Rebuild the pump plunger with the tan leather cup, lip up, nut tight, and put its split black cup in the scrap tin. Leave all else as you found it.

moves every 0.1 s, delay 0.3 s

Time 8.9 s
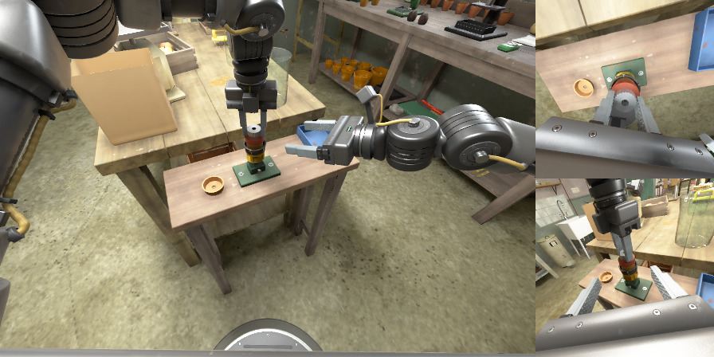C549 R519578353418531548551500586087e637563303 L494588368500600500600500498036e451509324

hold
L500500500500501500500
L500500500500514500500
L500500500500537500500
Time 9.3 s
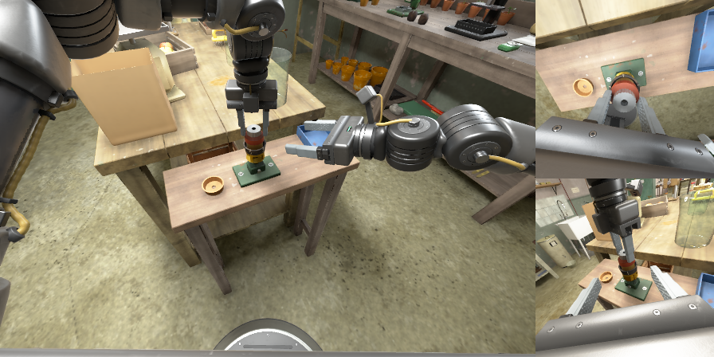C549 R519578353418531548551500586087e637563303 L494588368500600500600500498046e451509324

L500500500500556500500e503487492
L500499500500563499500
L500499499500564500500
L500499500500564500500
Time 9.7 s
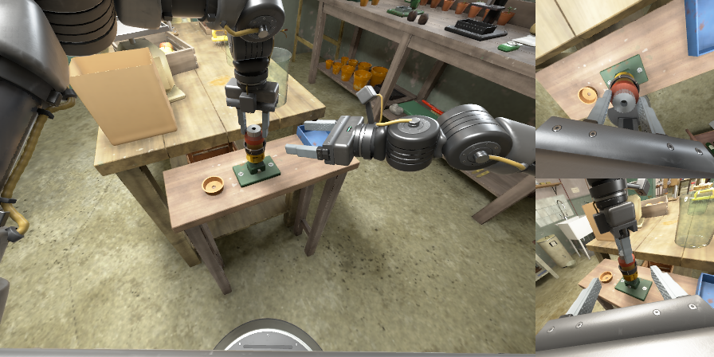C549 R519578353418531548551500586087e637563303 L495588368500600500594500467046e451508323

L500500500500564500500
L500500500500564499500e501496497
L499500500500565499500e498499500
L499500500500564500500e498502501
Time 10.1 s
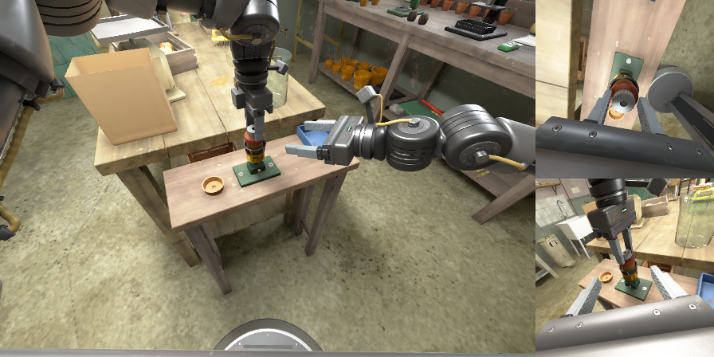C549 R519578353418531548551500586087e637563303 L495588368500600499534500406046e453503320

L500500500501564500500e500500500
L501500500501564500500e500500500
L500499500500564500500e500499499
L500500500500564500500e500500500
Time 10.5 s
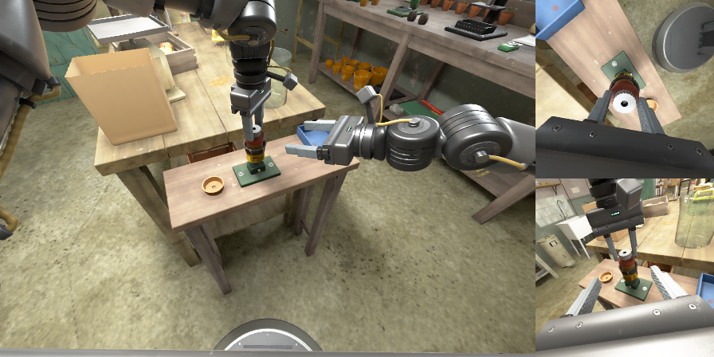C549 R519578353418531548551500586087e637563303 L495588368500600499449499414046e453502319

L500500500500565500500e499501500
L500500500500564500500e499502501
L500500500500563500500e499500500
L499500500500564500500e499499499
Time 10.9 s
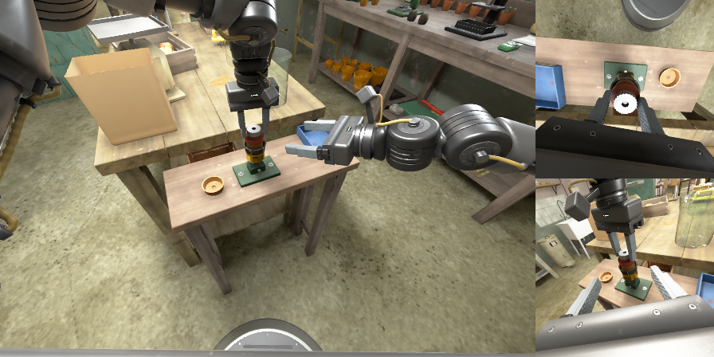C549 R519578353418531548551500586087e637563303 L495588368500600500401500486046e453502319

L499499499500565500500e499499499
L500500499500564499500e499500500
L500500500500564499500e500499500
L500500500500564500500e500500500
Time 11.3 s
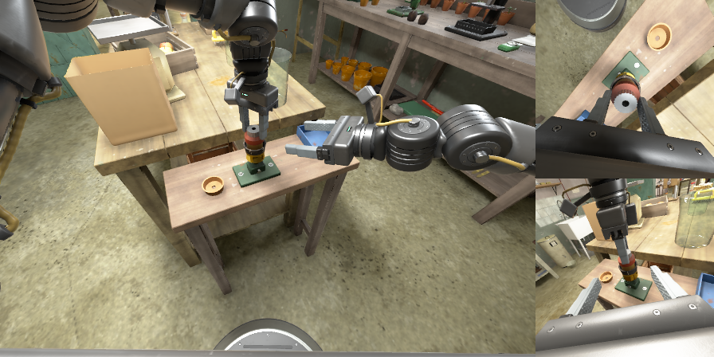C549 R519578353418531548551500586087e637563303 L494588368500600500426500567046e453502319

L500499500500564500500e501500500
L500500500500564500500e501500500
L500500500500563500500e501498498
L500500500500563500500
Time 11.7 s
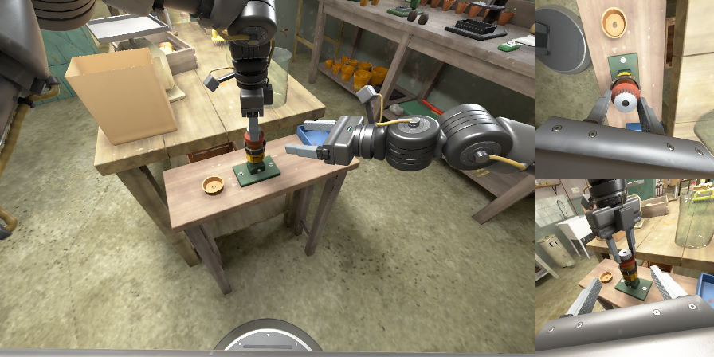C549 R519578353418531548551500586087e637563303 L495588368500600500506500600046e453502319

L500500500500551500460
L500499499500528500460
L500499500500509499460
L500499500500501499490
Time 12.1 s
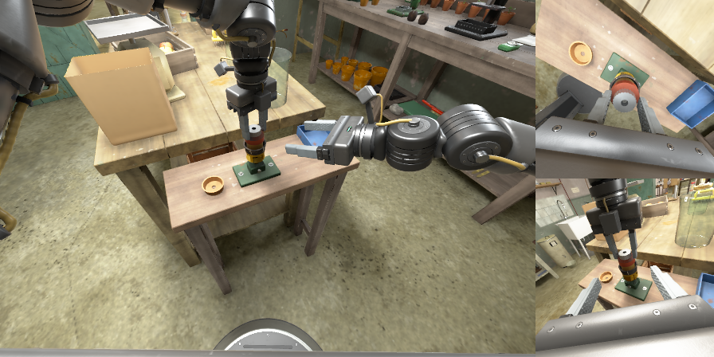C549 R519578353418531548551500586087e637563303 L495588368500600500580500560046e454501318

L500499500500486500490
L501499500500463500490
L500499500500444500500
L500499500500437500500
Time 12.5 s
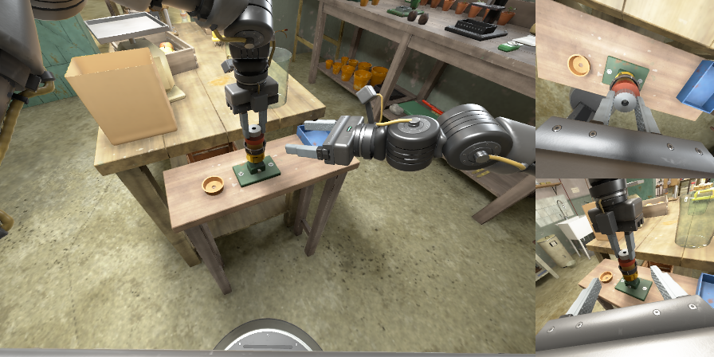C549 R519578353418531548551500586087e637563303 L494588368500600499588500548036e455499317

L500499500500435500500
L500499500500436500500
L500499499500436500500
L500499499500436500500e497509506
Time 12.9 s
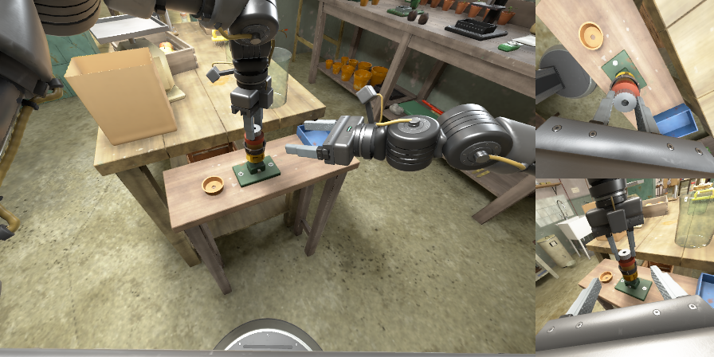C549 R519578353418531548551500586087e637563303 L494588368500600500532500595036e453503319

L500499499500436500500e498504502
L500499498500436500500e500500500
L500499498500436500500e500500500
L500499498500437500500e500500500
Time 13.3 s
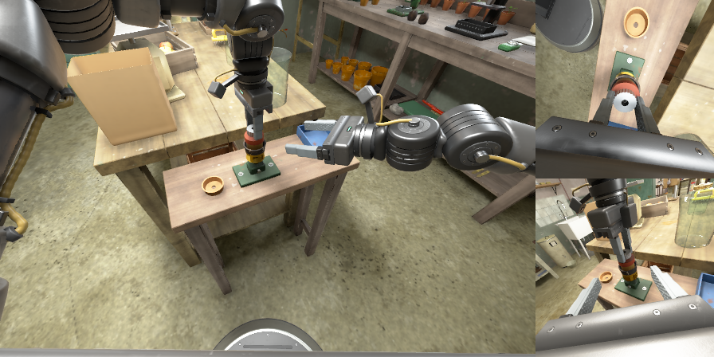C549 R519578352418531548551500586087e637563303 L495588368500600500446500584036e451508322

L500499498500436500500e500499500
L501499498500436500500e501498499
L501499497499437500500e501499500
L501499498499436500500e501500500
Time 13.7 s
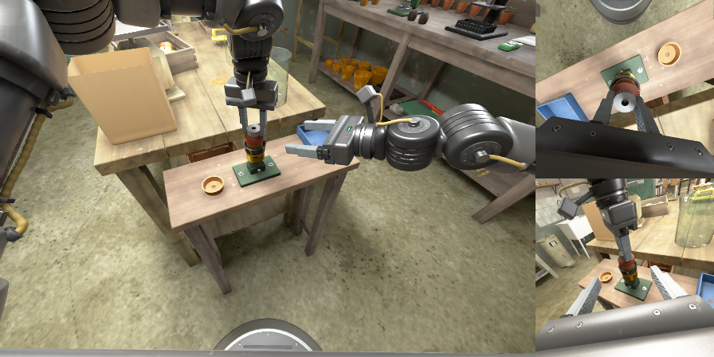C549 R519578353418531548551500586087e637563303 L494587368500600500401500511036e451508323

L501499498499436500500e501499500
L502499498500436500500e502500500
L502499498499436500500e502500499
L502499498499437500500e502499499
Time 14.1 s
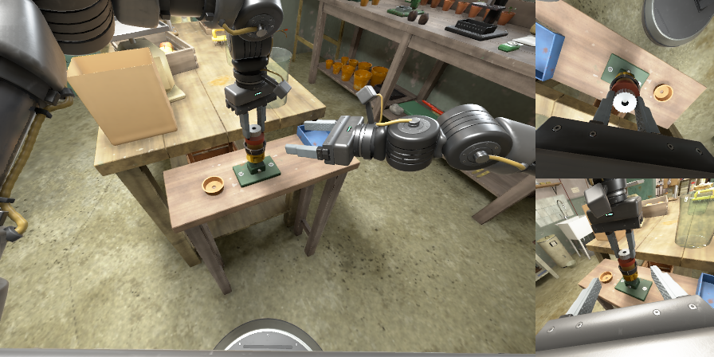C549 R519578353418531548551500586087e637563303 L494588368500600500428500430036e451508323

L502499498499436500500e502498499
L502499499499436500500e501500500
L502499499499436500500e502501500
L502500499499437500500e502500500
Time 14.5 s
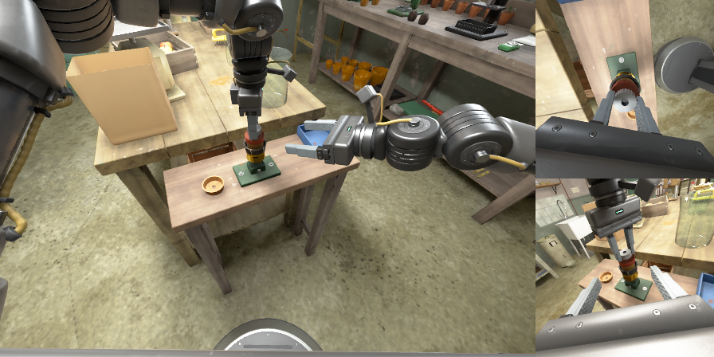C549 R519578353418531548551500586087e637563303 L494587368500600500509500400036e451508323

L502500500500437500500e501502501
L502500500500436500500e500503501
L502500500500449500500
L501500500500473500500
